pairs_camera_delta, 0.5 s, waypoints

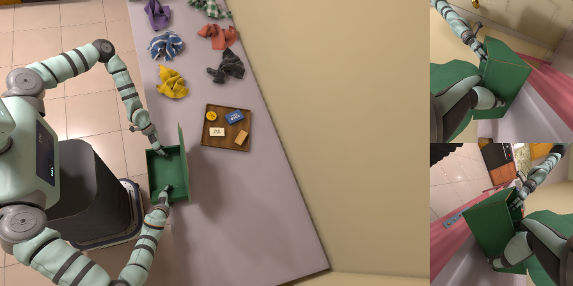R -188 242 1133, 33 20 92, -17 -95 27, 57, tips 13 15 105, 17 87 105, 4 82 105. L -240 28 1233, 39 33 86, -33 -82 46, 3, tips 9 -46 102, 17 -60 104, 4 -63 105. Base. Camera 1180, 10 -41 -91

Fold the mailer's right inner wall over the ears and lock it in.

R: position x=+1 y=+6 z=-2 rotation rx=+2.1 ry=+0.2 rz=-0.7 grip=-4 thumb thumb_x=-1 thumb_y=+5 thumb_z=+0 index index_x=+0 index_y=+0 index_z=+0 middle middle_x=+0 middle_y=+1 middle_z=+0 | L: position x=+0 y=+1 z=+4 rotation rx=+0.6 ry=+0.2 rz=+0.0 grip=-3 thumb thumb_x=+8 thumb_y=-28 thumb_z=-18 index index_x=+0 index_y=+19 index_z=-6 middle middle_x=+0 middle_y=+10 middle_z=-3 | base forward=+0 left=+0 turn_left=+0.0
